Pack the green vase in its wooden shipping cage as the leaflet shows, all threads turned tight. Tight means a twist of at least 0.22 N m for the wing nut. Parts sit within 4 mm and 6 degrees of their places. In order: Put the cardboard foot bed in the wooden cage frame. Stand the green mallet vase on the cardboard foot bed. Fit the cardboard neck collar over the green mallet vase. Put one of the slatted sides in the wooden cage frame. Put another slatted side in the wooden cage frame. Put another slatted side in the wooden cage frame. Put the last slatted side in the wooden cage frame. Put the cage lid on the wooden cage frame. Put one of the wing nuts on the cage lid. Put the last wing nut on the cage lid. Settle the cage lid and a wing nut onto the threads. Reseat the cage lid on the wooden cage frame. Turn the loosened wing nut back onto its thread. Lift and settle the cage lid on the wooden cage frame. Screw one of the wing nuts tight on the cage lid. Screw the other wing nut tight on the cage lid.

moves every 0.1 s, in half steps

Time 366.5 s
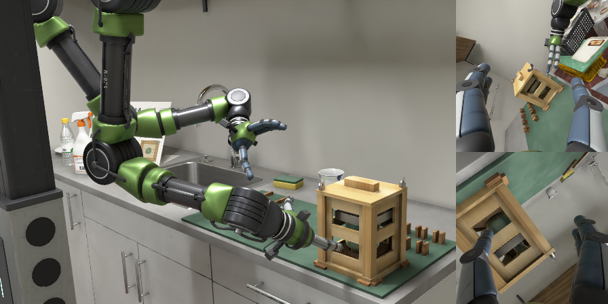C514 R542607515545528585433448553126t500425645i512574647m488574647e433565522 L521575561542514411446583488126t500575645i512426647m488426647e421556600

R481464475482496506500 L517524498526506467500
R490460473469492509500 L521532497532508460500
R497460477458488513500 L526536494537512455500
R508462481449486517500 L530538493541514454500
R516464485444486520500 L533536491544518453500
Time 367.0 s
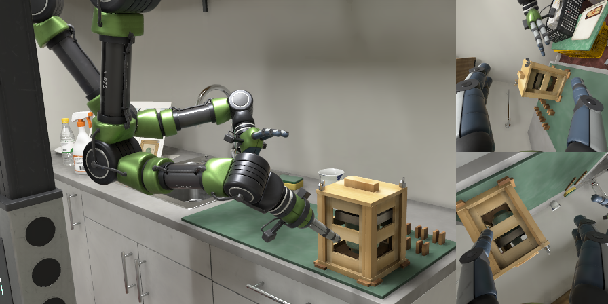C514 R541600510537550578434456560126t500425645i512574647m488574647e434565521 L526582560541523412472595511126t500575645i512426647m488426647e422556598

R520466486442486520500 L533536489543520455500
R520468486442486520500 L534536487543522457500
R520468486442486520500 L534536485542524458500
R519466488442486521500 L535536483544526459500
R519466488440484521500 L537534480544528461500
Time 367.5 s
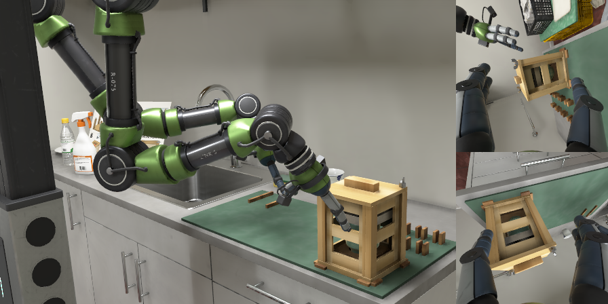C514 R545595507520583552432474569126t500425645i512574647m488574647e442567514 L534590558535537414508590543126t500575645i512426647m488426647e427553595

R519468490442486520500 L538536478546528461500
R517470489445486518500 L540534476545530463500
R514474491451488517500 L538536476545532463500
R510480494462490514500 L538532476545532465500
R507486495473494510500 L538534476545532467500
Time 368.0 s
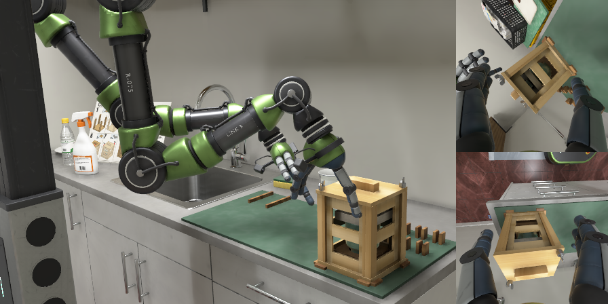C514 R549589504504598517428491569126t500425645i512574647m488574647e454567511 L543599553529556422543565563126t500575645i512426647m488426647e433549590

R500490498485496505500 L536530476542530469500
L532528477539528472500
L525522481530522478500
L517512488522516485500
L508506494
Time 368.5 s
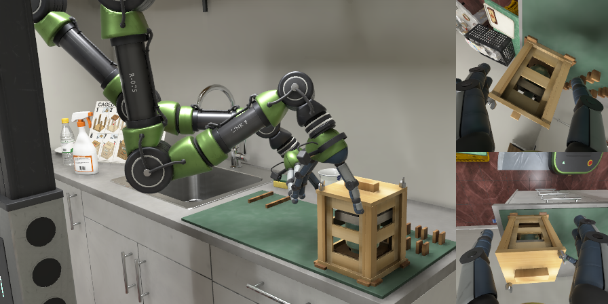C514 R549588503502599510427494568126t500425645i512574647m488574647e456567511 L550605548526570433566538565126t500575645i512426647m488426647e439544585

hold
hold
hold
R498498500
hold
R498500498
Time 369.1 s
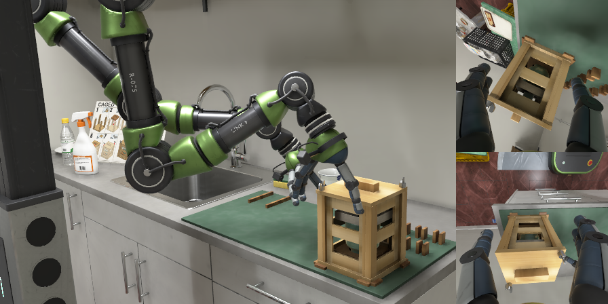C514 R549588503502599510427494568126t500425645i512574647m488574647e456567511 L551605548526571434567536565126t500575645i512426647m488426647e440543584

hold
hold
hold
R496498499t500504500i500496500m500495500 L487494511
Rt500512500i500488500m500488500 L480490524
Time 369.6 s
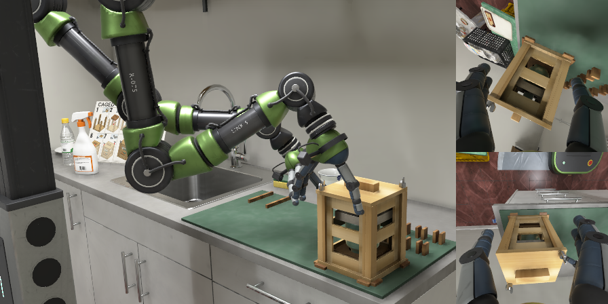C514 R550589503502599510427494568126t500428646i512572647m488571647e456567511 L550605549526571434567536565126t500575645i512426647m488426647e440543585

R496494499t500512500i500488500m500488500 L470480549500498498500
R496488501t500511500i500489500m500489500 L469470571501494494500
R496468499t500503500i500498500m500498500 L469462598504490491500
R496448499t500514501i500490501m500490501 L473454617505484489500
R506430501497500503500t500502500i500499500m500499500 L479450628506482485500
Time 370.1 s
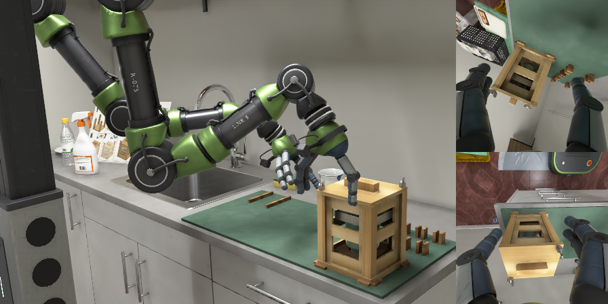C514 R549583503502599510427494568096t500444646i512557647m488557647e458567511 L545598567534571438564531571126t500575645i512426647m488426647e429552591

R521426505492498508500t500513501i500489501m500490501 L482446633506478485500
R549438518482496514500t500496499i500501499m500501499 L480444633508478483500
R575458530473494520500 L476442632508476483500
R597480551463490526500 L468442630510476484500
R609490568454488529500 L460440628510474484500
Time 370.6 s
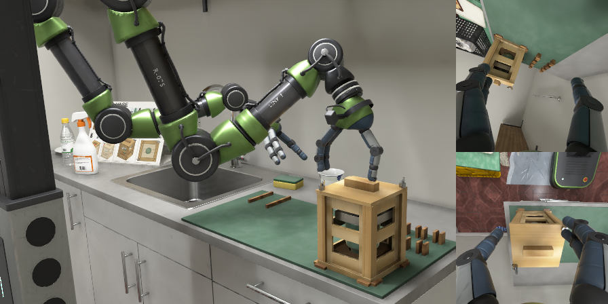C514 R563573508488599493425496566097t500442646i512556647m488556647e480563513 L541586596553569450554519582126t500575645i512426647m488426647e418558598

R605492586450484532500 L450436626510474484500
R593490595446482531500 L443436622510476484500
R567492602441480532500 L436434617510476484500
R541498600439478533500 L431434611510476484500
R512508597436476537500 L424432606511474486500
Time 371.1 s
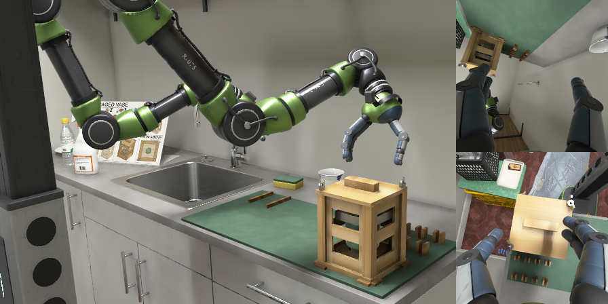C514 R580572527468581451417501555098t500442646i512557647m488557647e503549530 L529572622569564466539507592126t500575645i512426647m488426647e407562601

R493514593434474536500 L419430602511474486500
R477512589432472536500 L412430597511474486500
R470504587433470534500 L409430592511474486500
R467496581438470529500 L414434581511476488500
R467492570446474522500 L423442566510478490500
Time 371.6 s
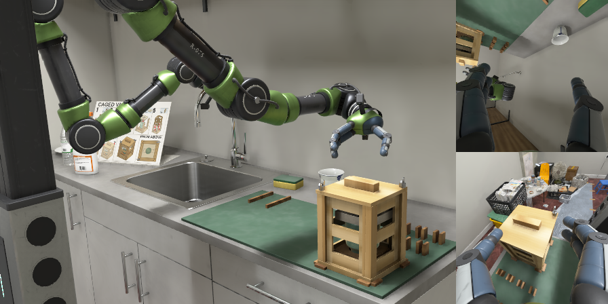C514 R576573545467538414407501536098t500442646i512557647m488557647e507538549 L512557643579559485521496598126t500575645i512426647m488426647e395565601

R473490553459478517500 L440456548508484492500
R479490536471486512500 L456470531505488495500
L476482515503494497500
hold
R498498498500498500500
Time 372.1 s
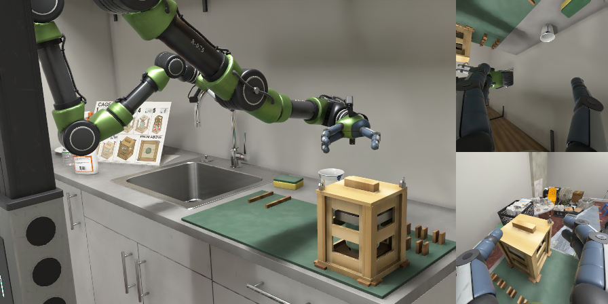C514 R573571551473521406404500528098t500442646i512557647m488557647e507534556 L505552649582557492514493599126t500575645i512426647m488426647e391566600

L498498500
hold
hold
hold
hold
R495498497
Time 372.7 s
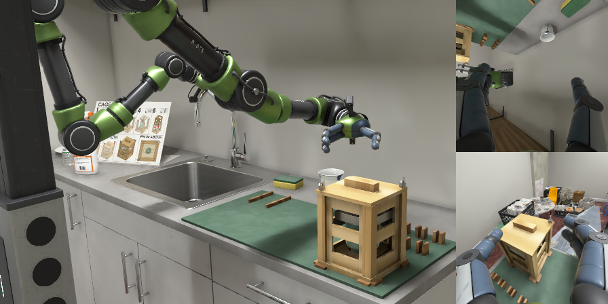C514 R573571551473521406404500527098t500442646i512557647m488557647e507535556 L505552649582557492514493599126t500575645i512426647m488426647e391566600

hold
hold
hold
L498500498
R496502499e505498505 L498506498
R496514499e505508505 L498516498e502516500
